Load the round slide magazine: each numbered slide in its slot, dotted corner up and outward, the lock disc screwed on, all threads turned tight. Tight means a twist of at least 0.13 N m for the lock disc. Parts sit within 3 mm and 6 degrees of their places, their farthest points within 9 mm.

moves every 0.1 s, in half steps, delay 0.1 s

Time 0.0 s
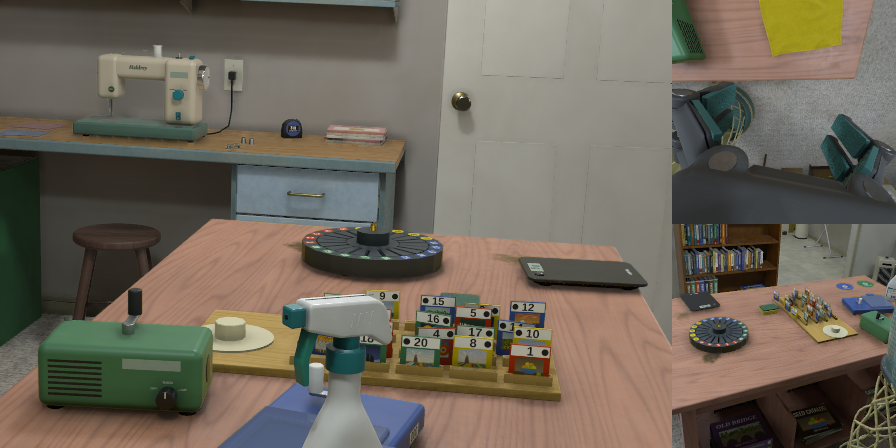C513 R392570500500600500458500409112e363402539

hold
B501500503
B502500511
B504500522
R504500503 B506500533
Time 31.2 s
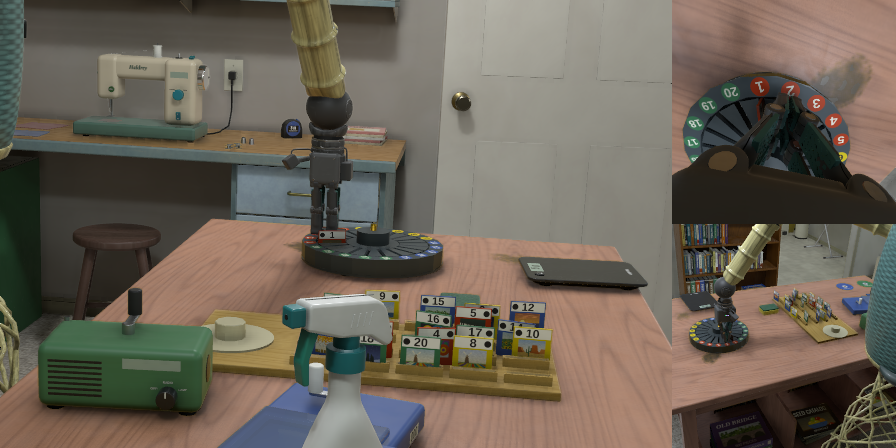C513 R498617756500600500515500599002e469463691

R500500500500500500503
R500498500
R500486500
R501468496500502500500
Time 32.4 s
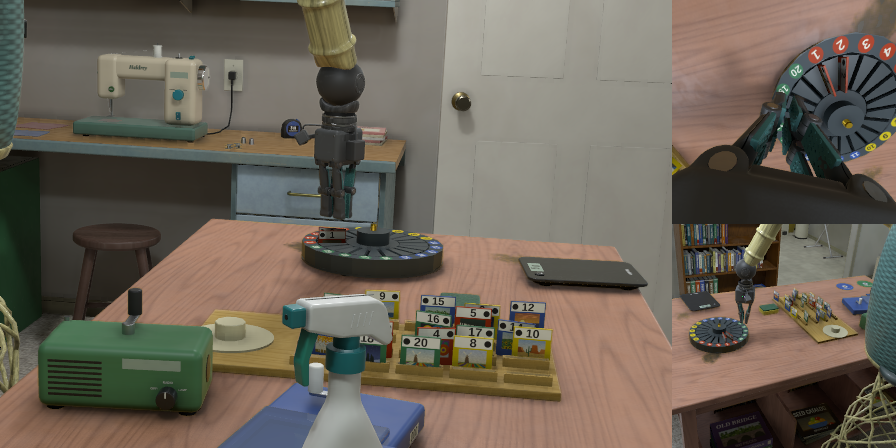C513 R504602723500600501570499571008e469439675

R525500372498572500500
R525500374498572502500e509480459
R525498374500572502500e511484455
R525500372500572500500e514486450
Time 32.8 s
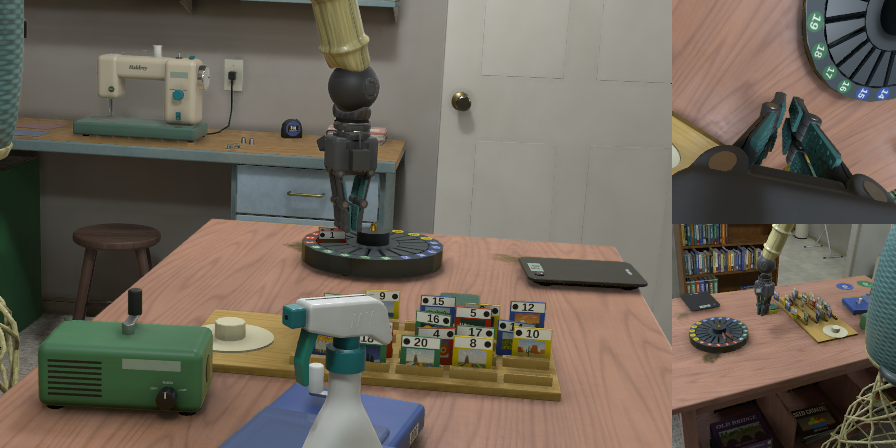C513 R510602695500600501597500522008e471434664

R523500374498572500500e517490446
R525500372498574500500e517492444
R525500372498574500500
R525500372498572500500
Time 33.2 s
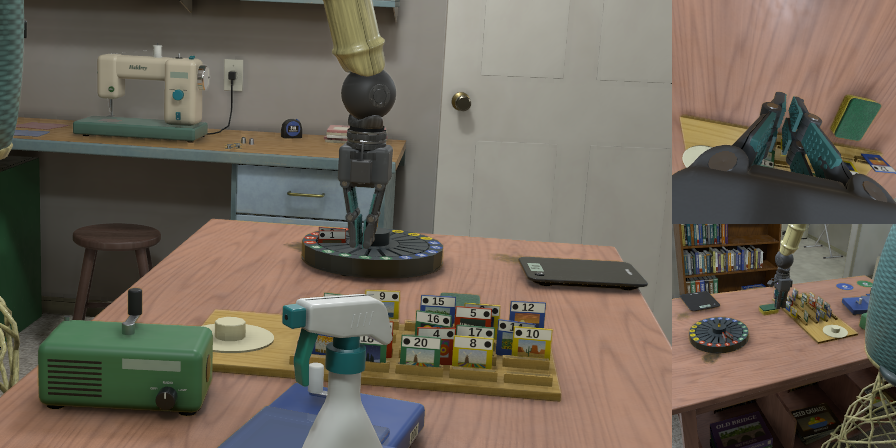C513 R515602667500600501595500467008e475432651

R525498372500572500500
R525500374500572500500
R523502372500572502500
R523502374498572502500
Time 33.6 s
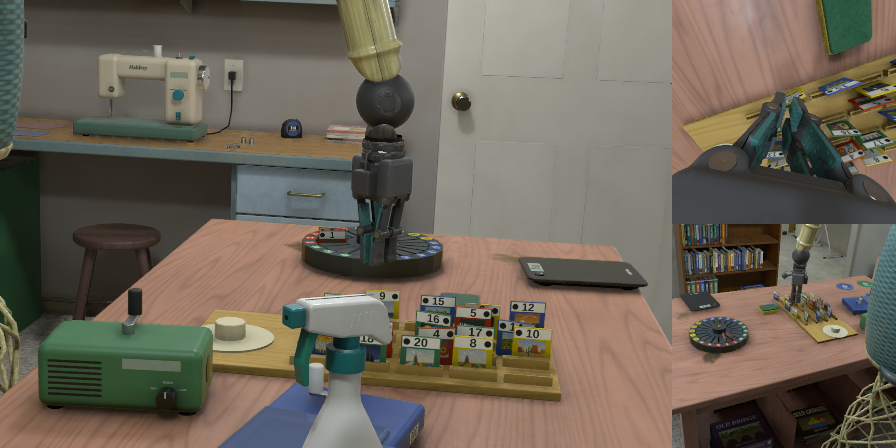C513 R521602639500600501563500422008e479432634

R524502380498568500500
R522502394498562500500
R515504409500552500500e509514467
R513506433500540500500e508514477
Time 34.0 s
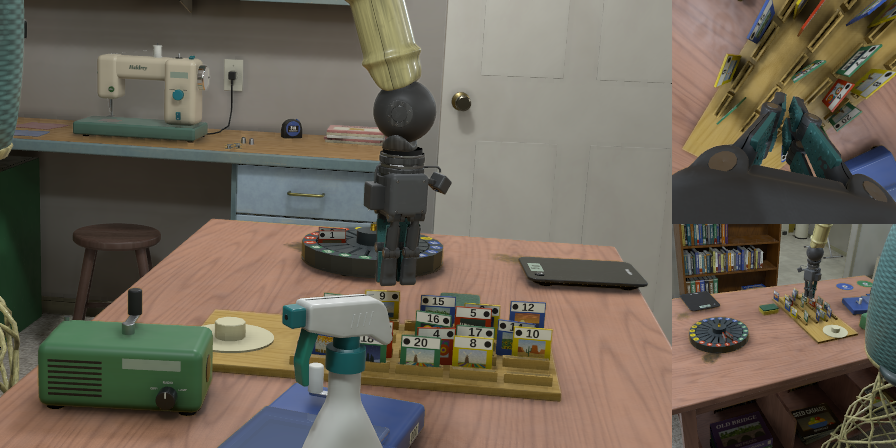C513 R526603614500600500518501402008e482435623

R509508459498526500500
R504506478498514500500
R502504490498506498500
hold
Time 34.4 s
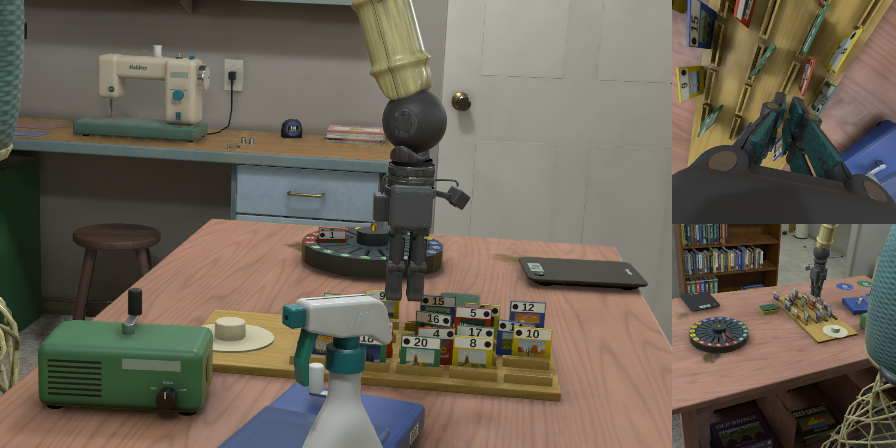C513 R528605605500600500500500400008e483437621

R498498502500500500500
R498498502
R498500502
R492502501
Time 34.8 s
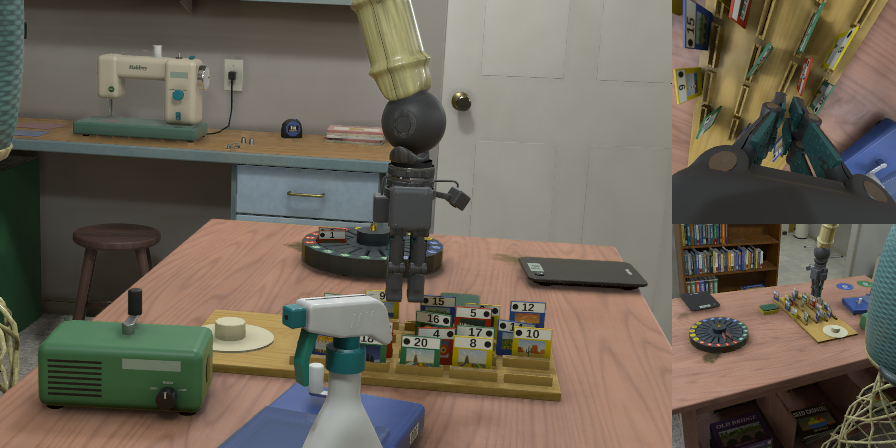C513 R528605605500600500500500400008e483437621

R484504501
R475512502
R471520501
R479526503
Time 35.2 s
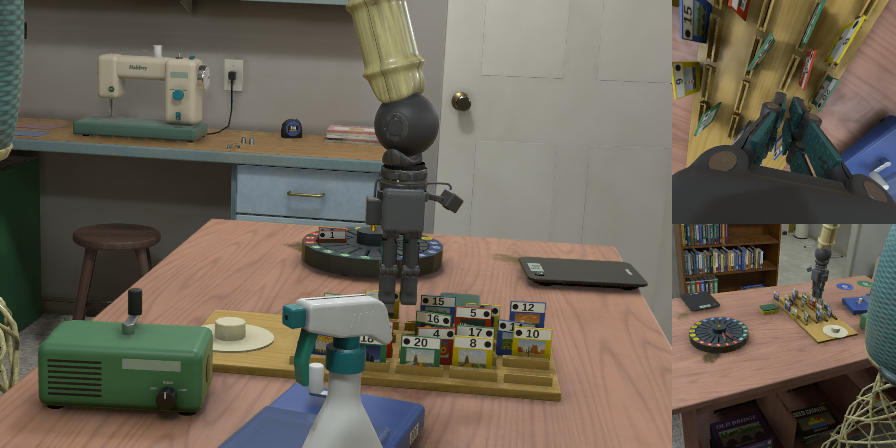C513 R523607605500600500500500400008e483437619

R489528502
R494528501
R498526500
R500520500
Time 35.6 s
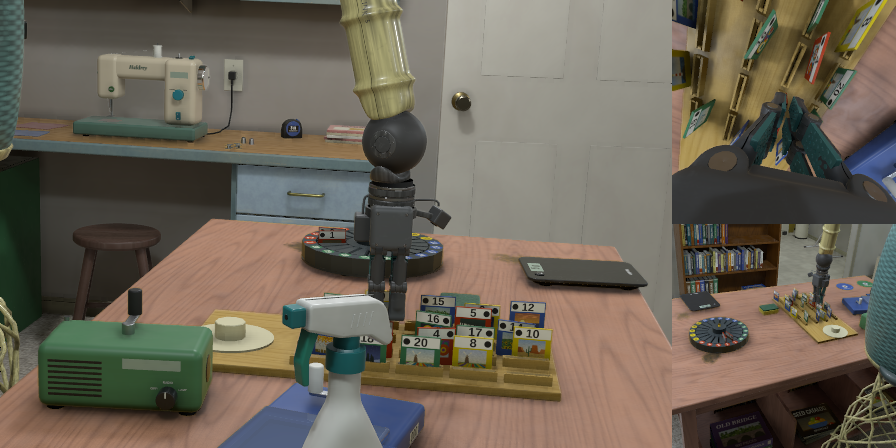C513 R521613605500600500500500400008e486442618

R500516500
R500508502
R500502502500502500492
hold
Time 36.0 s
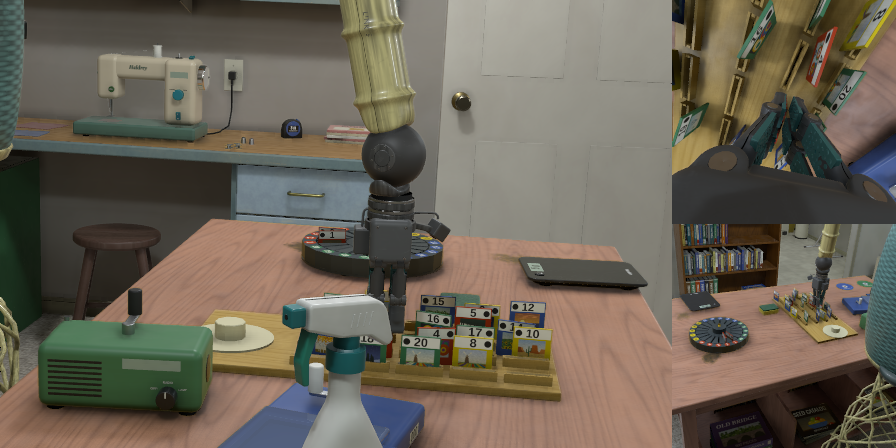C513 R521616605500600500500500400008e486444617

hold
hold
R500494500
R498482500
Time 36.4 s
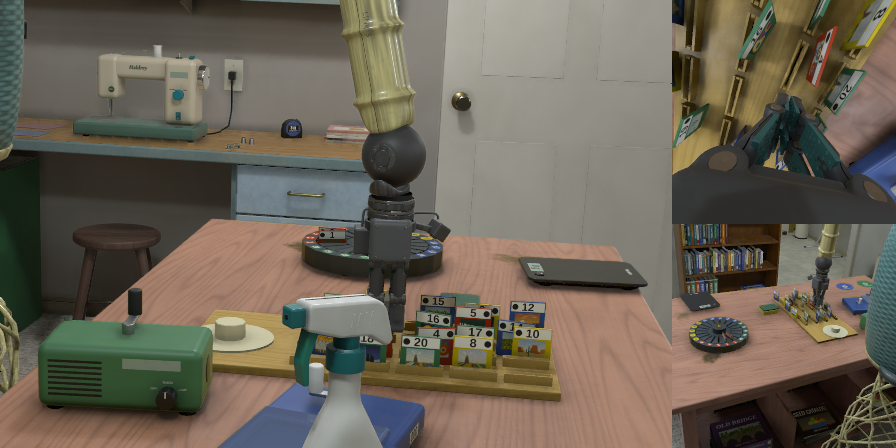C513 R521616605500600500499500400002e486444617

R498466502
R500436502
R498414512500496500500
R492414547500482500500
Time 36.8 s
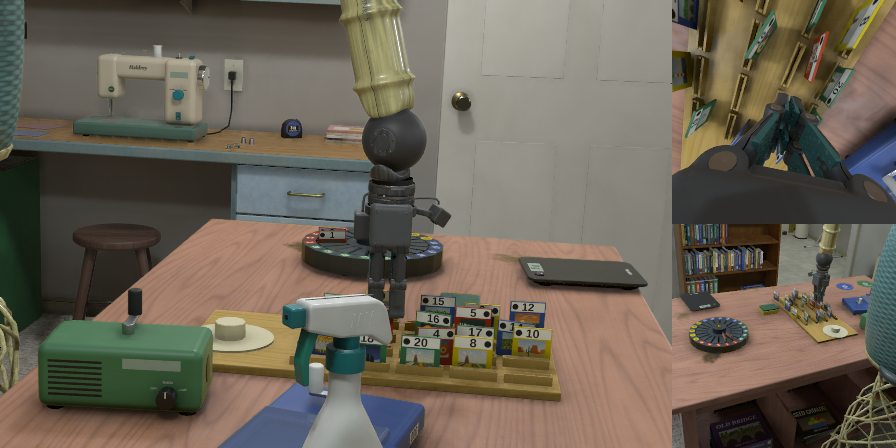C513 R522606606500600500499500400002e481433619

R486430587498466502500
R485454615498450502500
R483476629500442500500
R483488629500440500500
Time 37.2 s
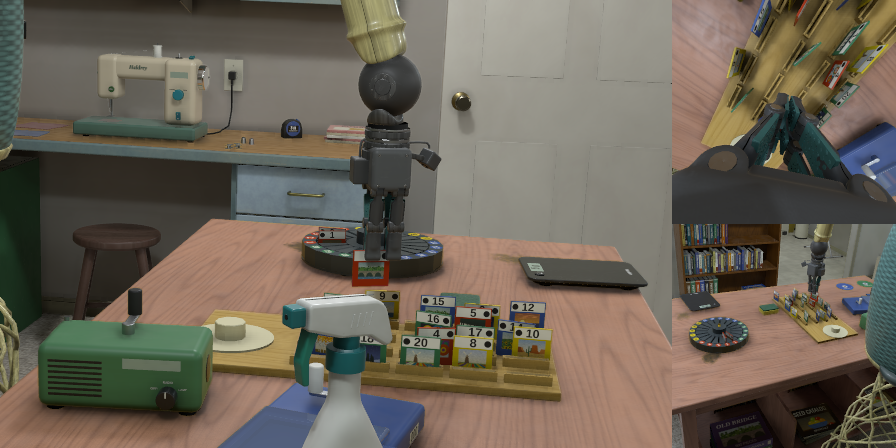C513 R519593626500600499529499404002e473423634

R483494627502438500500e482494572
R482498631502438500500e482500570
R482498633500438500500e483502564
R482498631500438500500e482504562
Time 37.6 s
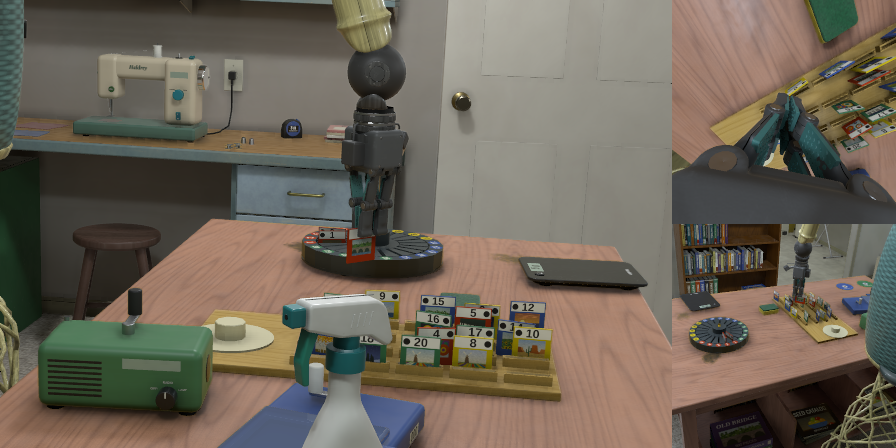C513 R515592654500600500569500428002e469423651

R485498629502438500500e482508560
R483500629502438500500
R483500629500438500500
R482500631500438500500
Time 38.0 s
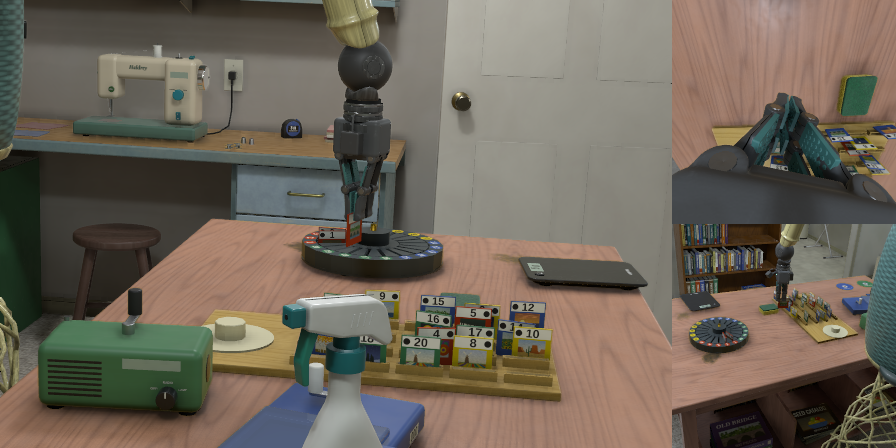C513 R511592682500600500595500468002e464425665

R483500629502440500500
R482500631502438500500
R483500629502438500500
R483500629502440500500
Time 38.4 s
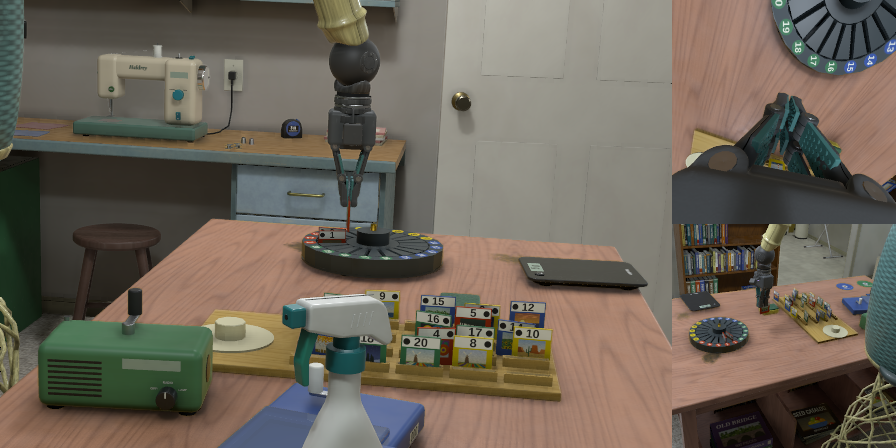C513 R507592711500600499599500515002e462430676

R483500629502440500500
R483504629500438500500e492536547
R483508627500438500500e494544550
R484516623502440498500
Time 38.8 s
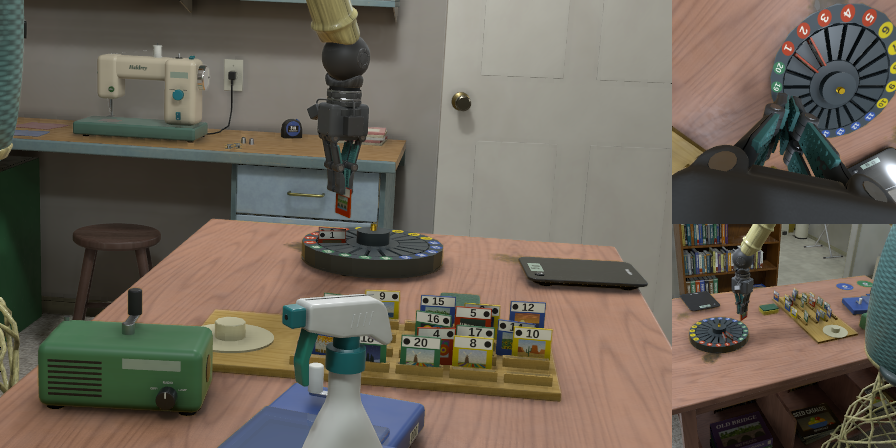C513 R504592739500600499581501558002e460438687

R485524613502444498500
R488534587502454500500
R493540556502464500500
R498536526502476498500
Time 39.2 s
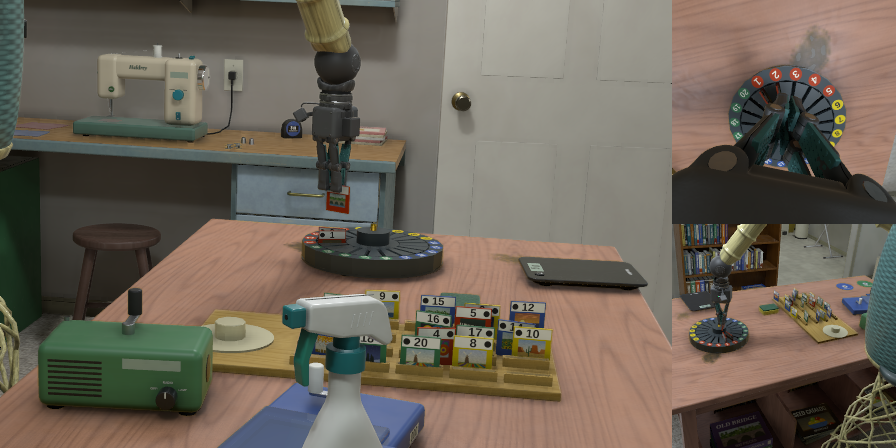C513 R501599762500600499553501585002e462451694

R499526506502486498500
R498512498500494500500
hold
R500502498500500500500
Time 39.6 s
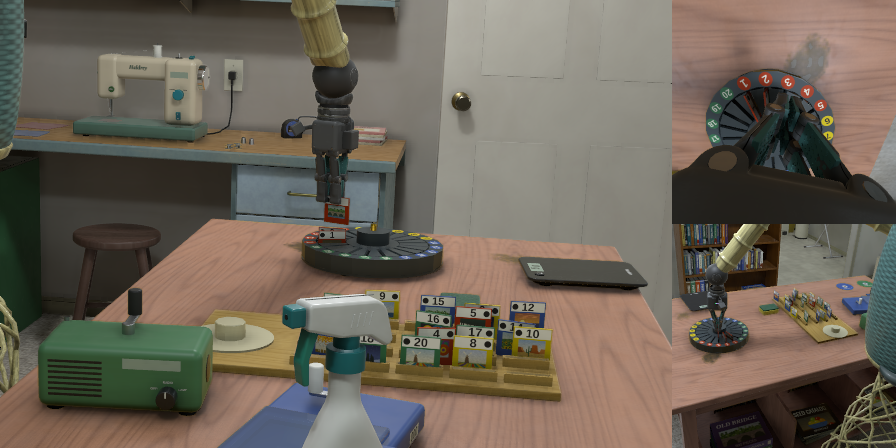C513 R500603764500600500545500589002e463454695

hold
hold
R500502500
R500506500
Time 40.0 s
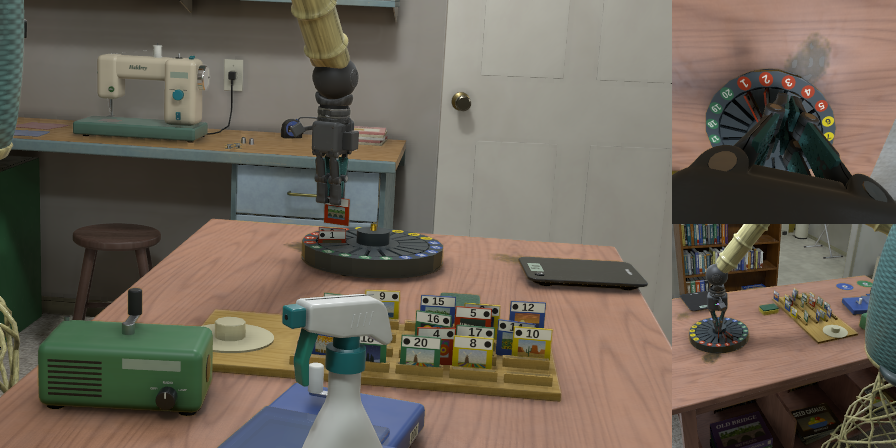C513 R500604763500600500545500589002e463455694

R500510500
R500510500
R500510500
R500508500
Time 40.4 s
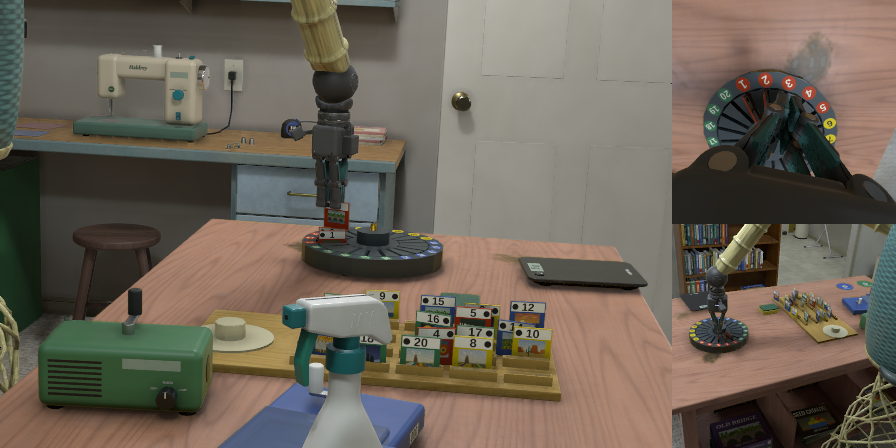C513 R500606763500600500545500589002e463456695

R500508500
R500510500
R500510500
R500510502
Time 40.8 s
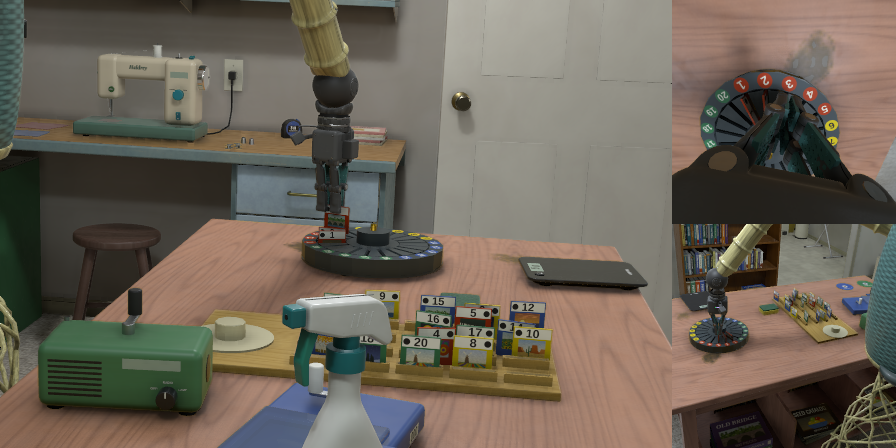C513 R501608763500600500545500589002e464458695

R498510502
R498510500
R500510500
R500510500
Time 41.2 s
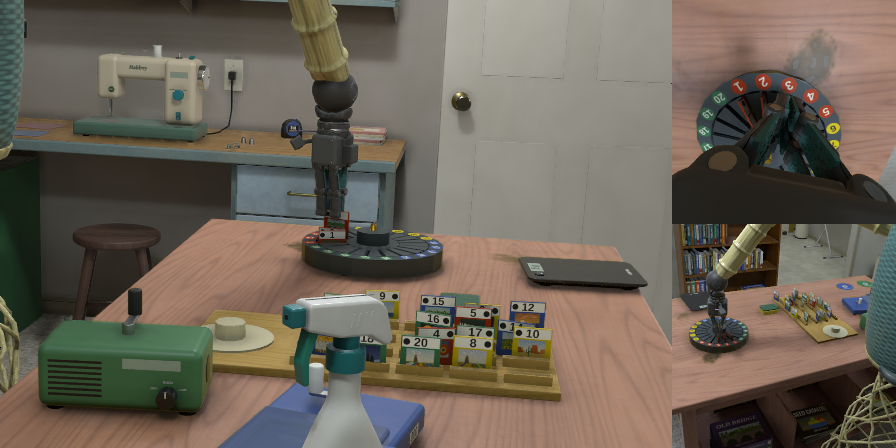C513 R500611764500600500545500589002e464460696

R498510500
R498510500
R500510500
R500510500
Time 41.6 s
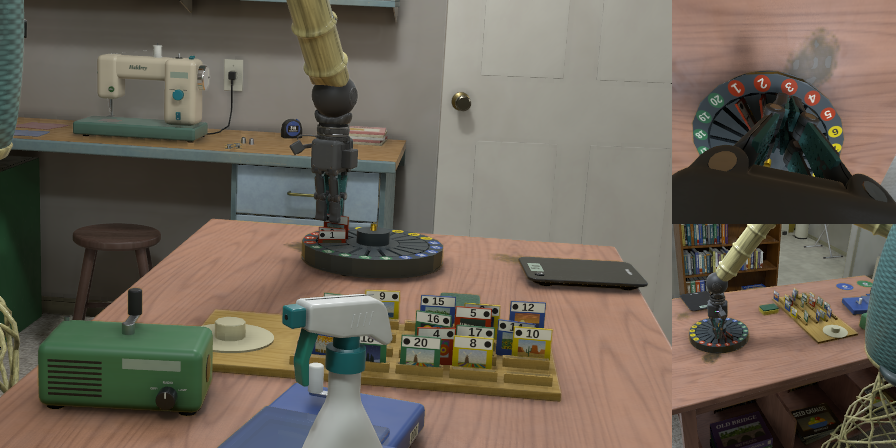C513 R500613764500600500545500589002e464462696

R500510500
R500510500
R500510500
R500510500
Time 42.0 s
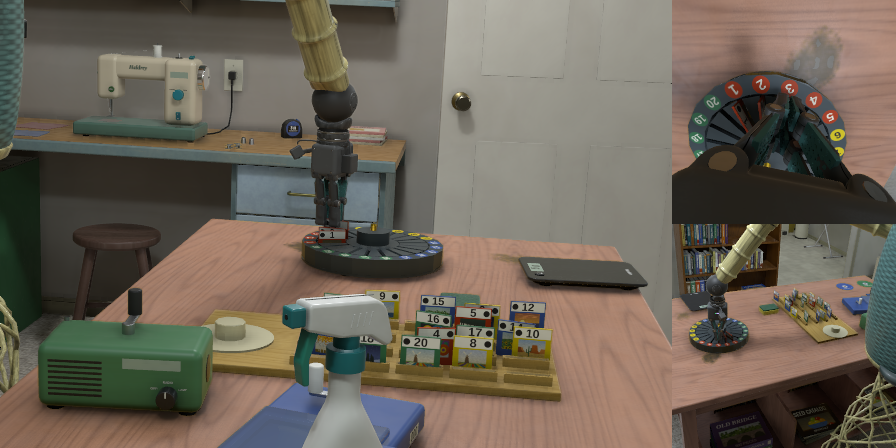C513 R500615763500600500545500589002e465464697

R500510500
R500508500
R500508500
R500508498
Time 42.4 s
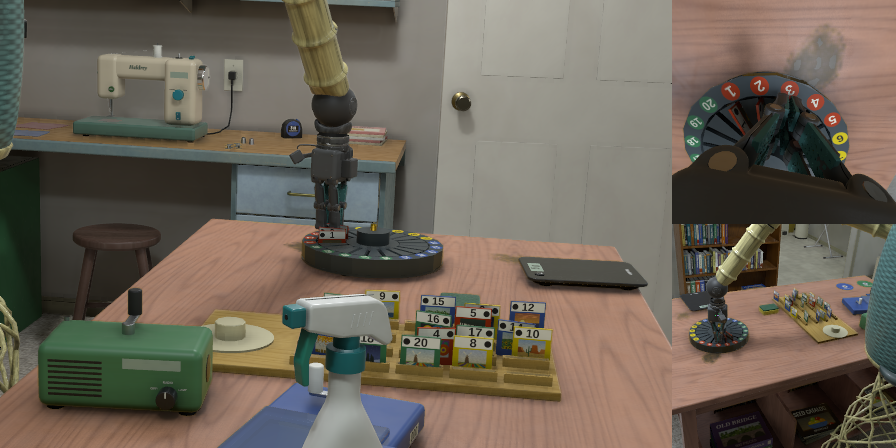C513 R500617764500600500545500589002e465466697

hold
hold
R500500500
hold
hold
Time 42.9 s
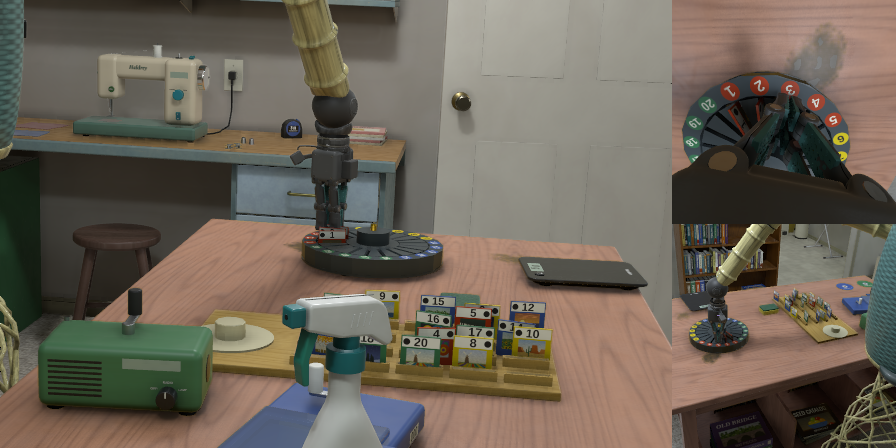C513 R501617763500600500545500589002e465466697

hold
hold
R500500500500500500510
R500500500500500500503
R500496500
